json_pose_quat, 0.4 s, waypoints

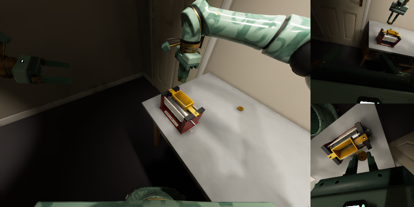R 571 -120 200, -2 0 -100, 96 27 -2, 27. L 538 354 250, 46 -77 -44, -86 -52 0, 110. Base. Head 0 50. Camera 178 0 486, 64 0 -77, 0 -100 0
{"right": {"position": [0.571, -0.120, 0.200], "rotation": [0.006, -0.602, -0.798, 0.006], "gripper": 0.027}, "left": {"position": [0.538, 0.354, 0.250], "rotation": [0.261, 0.738, -0.416, 0.462], "gripper": 0.110}, "base": [0.000, 0.000, 0.000], "head": [0.001, 0.872]}

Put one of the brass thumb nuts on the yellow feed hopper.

{"right": {"position": [0.572, -0.114, 0.164], "rotation": [0.003, -0.603, -0.798, 0.003], "gripper": 0.000}, "left": {"position": [0.538, 0.353, 0.250]}, "head": [0.001, 0.871]}
